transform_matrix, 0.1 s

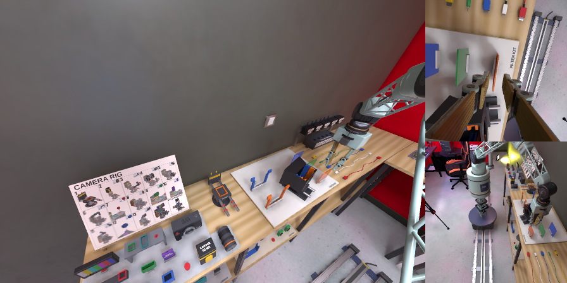R 968 -47 174, -2 0 -100, -52 -86 2, 30. Base. Camera 56 255 815, 69 41 -60, 51 -86 0
matrix: 0.856 -0.516 -0.024 0.968 -0.516 -0.857 -0.005 -0.047 -0.018 0.016 -1.000 0.174; gripper: 0.030
base: 0.000 0.000 0.000

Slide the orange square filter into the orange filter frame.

matrix: 0.852 -0.523 -0.004 0.969 -0.523 -0.852 -0.003 -0.047 -0.002 0.005 -1.000 0.162
